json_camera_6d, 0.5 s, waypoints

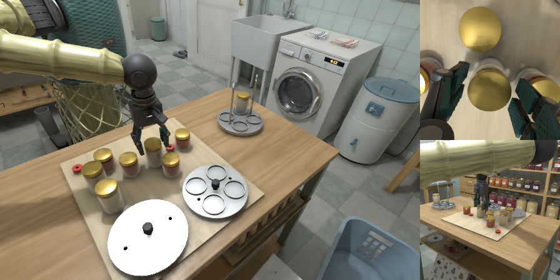R -180 9 702, -3 76 65, -87 30 -39, 66. Base. Camera 565, 3 -76 -65
{"arm": {"position": [-0.180, 0.009, 0.702], "rotation": [0.487, 0.579, -0.653, -0.873, 0.299, -0.385], "gripper": 0.066}, "base": [0.000, 0.000, 0.000]}

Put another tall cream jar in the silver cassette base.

{"arm": {"position": [-0.181, 0.015, 0.708], "rotation": [0.487, 0.579, -0.654, -0.873, 0.300, -0.385], "gripper": 0.066}, "base": [0.000, 0.000, 0.000]}
